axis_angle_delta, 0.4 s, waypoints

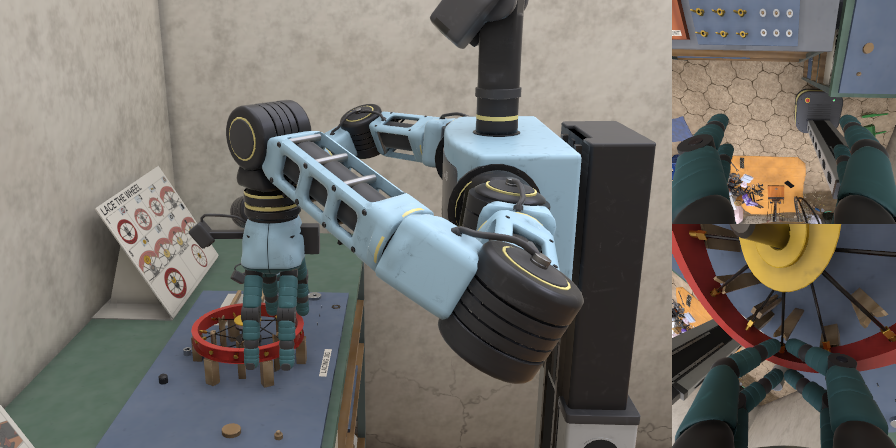R 403 -236 92, -37 14 -92, 56 -76 -35, 4, tips 19 -11 130, 19 10 130, -19 8 129, -19 -8 129. L 331 339 334, 0 0 -100, 0 -100 0, 112, tips 19 66 131, 19 -66 131, -19 -66 131, -19 66 131. Base. Camera 202 1058 683, 8 -95 -30, -100 -8 -2

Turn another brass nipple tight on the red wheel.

right position: -0.7 1.4 0.0; rotation: -0.82 -0.48 -0.31 49.6; gripper: 0.8; thumb: 0.0 -0.1 0.1; index: 0.0 0.3 0.1; middle: 0.0 0.3 0.2; ring: 0.0 -0.3 0.2
left position: 0.0 0.1 0.0; rotation: -0.94 -0.33 0.02 0.1
